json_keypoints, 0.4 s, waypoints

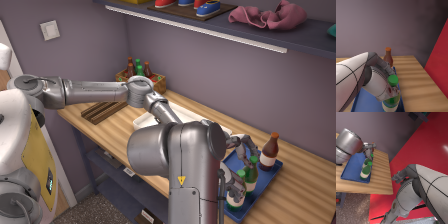R 482 -279 1215, 0 0 -100, 100 0 0, 104, tips 9 -10 133, 25 112 135, 7 113 135, -11 113 131. L 773 -100 1027, 37 -49 -79, -81 -58 -2, 20, tips 16 -33 134, 26 -67 135, 7 -71 135, -11 -44 69. Base. Camera 302 -557 1694, 26 76 -60, 94 -34 -2
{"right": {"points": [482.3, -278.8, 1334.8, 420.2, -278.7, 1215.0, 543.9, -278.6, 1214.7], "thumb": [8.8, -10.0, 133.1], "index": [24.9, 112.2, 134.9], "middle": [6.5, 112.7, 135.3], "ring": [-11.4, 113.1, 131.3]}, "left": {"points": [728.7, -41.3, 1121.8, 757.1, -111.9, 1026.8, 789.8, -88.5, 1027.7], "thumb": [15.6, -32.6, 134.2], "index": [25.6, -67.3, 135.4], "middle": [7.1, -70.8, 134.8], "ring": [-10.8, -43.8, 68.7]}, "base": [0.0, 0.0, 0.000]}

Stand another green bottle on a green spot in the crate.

{"right": {"points": [482.1, -278.7, 1334.9, 420.0, -278.7, 1215.1, 543.7, -278.7, 1214.8]}, "left": {"points": [728.7, -40.0, 1171.9, 763.4, -106.2, 1077.2, 783.7, -91.7, 1077.8], "thumb": [17.5, -55.2, 126.4], "index": [23.4, -53.9, 131.6], "middle": [6.8, -60.5, 131.8], "ring": [-10.8, -43.8, 63.9]}}
